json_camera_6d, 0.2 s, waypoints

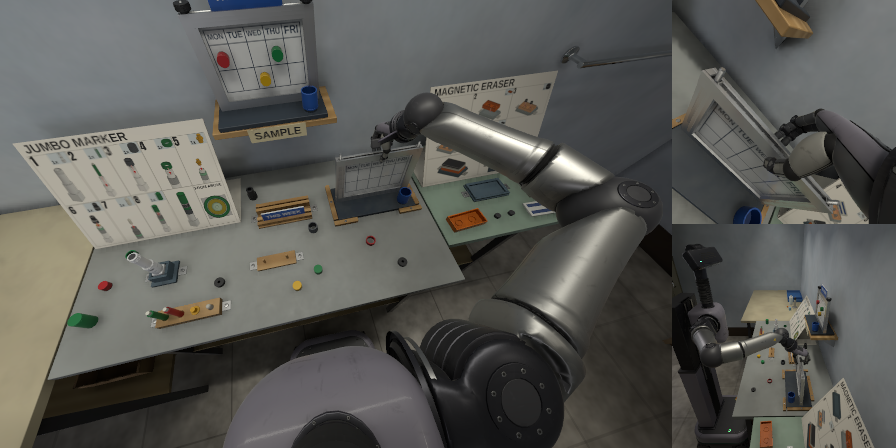R 118 -192 609, -3 51 86, -26 -84 48, 26, tips 12 20 104, 20 59 105, 6 58 105, -8 34 54. Base. Head -12 59. Camera 1411, 0 -52 -86
{"arm": {"position": [0.118, -0.192, 0.609], "rotation": [-0.965, 0.210, -0.157, -0.260, -0.836, 0.483], "gripper": 0.026, "thumb": [0.012, 0.020, 0.104], "index": [0.020, 0.059, 0.105], "middle": [0.006, 0.058, 0.105], "ring": [-0.008, 0.034, 0.054]}, "base": [0.000, 0.000, 0.000], "head": [-0.206, 1.028]}

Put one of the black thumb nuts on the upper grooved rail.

{"arm": {"position": [0.118, -0.192, 0.607], "rotation": [-0.965, 0.210, -0.157, -0.260, -0.836, 0.483], "gripper": 0.026, "thumb": [0.013, 0.020, 0.104], "index": [0.020, 0.059, 0.105], "middle": [0.006, 0.059, 0.105], "ring": [-0.008, 0.034, 0.055]}, "base": [0.000, 0.000, 0.000], "head": [-0.205, 1.028]}
